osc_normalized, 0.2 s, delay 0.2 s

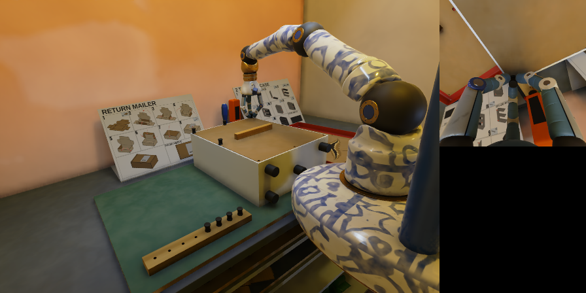R 659 -174 170, 0 -1 -100, 88 47 -1, 13, tips 0 -13 146, 12 8 145, -13 8 145. Base. Camera -130 567 434, 77 -54 -35, -60 -80 -7

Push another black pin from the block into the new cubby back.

[-0.077, 0.107, 0.124, 0.000, 0.000, 0.000, 0.50, 0.000, -0.001, 0.001, 0.008, 0.005, 0.003, 0.001, 0.000, 0.003, 0.000, 0.000, 0.000]
